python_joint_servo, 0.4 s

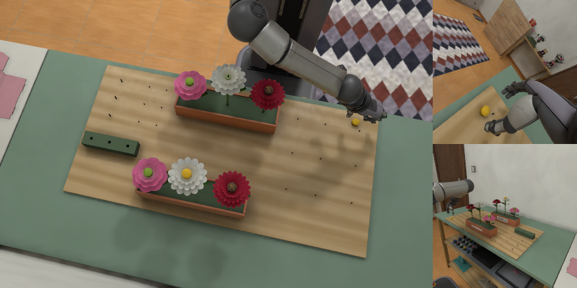R joints 96 -5 63 83 -66 -29 -23, 383 236 849, 0 0 -100, -13 99 0, 59, tips 13 3 105, 20 75 105, 5 75 105, -9 33 55. Torso joints 766. Base. Camera 886 -65 1859, -31 -8 -95, -21 98 -1
arm.servo_j([1.667, -0.086, 1.103, 1.457, -1.156, -0.503, -0.401])
arm.gripper.move(0.059)
arm.move_thumb(0.013, 0.003, 0.105)
arm.move_index(0.020, 0.075, 0.105)
arm.move_middle(0.005, 0.075, 0.105)
arm.move_ring(-0.009, 0.033, 0.055)
torso.move(0.766)
base.move(0.000, 0.000, 0.000)

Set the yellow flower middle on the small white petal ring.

arm.servo_j([1.659, -0.091, 1.096, 1.450, -1.159, -0.495, -0.404])
arm.gripper.move(0.060)
